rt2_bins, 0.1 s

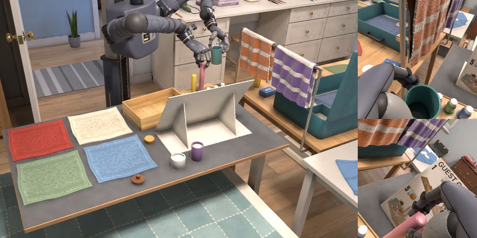R 505 -94 238, 20 -3 -98, 97 -10 20, 17, tips 15 29 124, 24 60 125, 6 62 125, -10 43 56, -22 42 51. L 477 130 241, 13 -63 -76, -96 -26 5, 53, tips 15 -11 124, 24 -78 126, 6 -80 125, -10 -43 56, -22 -42 50. Base. Camera 1239 -1654 1004, -41 74 -53, 87 50 3

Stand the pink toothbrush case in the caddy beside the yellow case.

0 127 128 124 128 128 128 249 128 128 128 128 128 128 128 128 128 128 128 128 128 128 128 128 128 128 128 128 128 154 128 128 128 128 128 128 128 128 128 128 128 128 128 128 128 128 128 128
